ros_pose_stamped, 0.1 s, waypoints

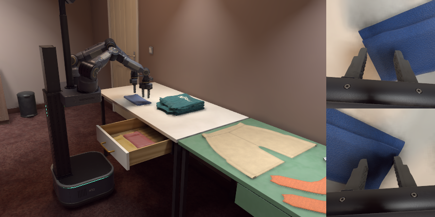R 577 -122 844, 0 0 -100, 48 -88 0, 42. L 578 94 843, 0 0 -100, -45 -89 0, 43. Base. Camera -477 -1981 1491, 52 78 -33, 84 -55 2
right_pose: {position: {x: 0.5773, y: -0.1216, z: 0.8440}, orientation: {x: 0.969, y: 0.249, z: 0.002, w: 0.001}}
right_gripper: {position: 0.0422}
left_pose: {position: {x: 0.5778, y: 0.0941, z: 0.8432}, orientation: {x: -0.973, y: 0.232, z: -0.001, w: 0.001}}
left_gripper: {position: 0.0432}
base: {forward: 0.0000, left: 0.0000, turn_left: 0.000}

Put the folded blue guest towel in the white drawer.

right_pose: {position: {x: 0.5687, y: -0.1212, z: 0.8411}, orientation: {x: 0.983, y: 0.185, z: 0.002, w: 0.001}}
left_pose: {position: {x: 0.5694, y: 0.0927, z: 0.8410}, orientation: {x: -0.985, y: 0.170, z: -0.001, w: 0.001}}
base: {forward: 0.0002, left: 0.0000, turn_left: 0.000}
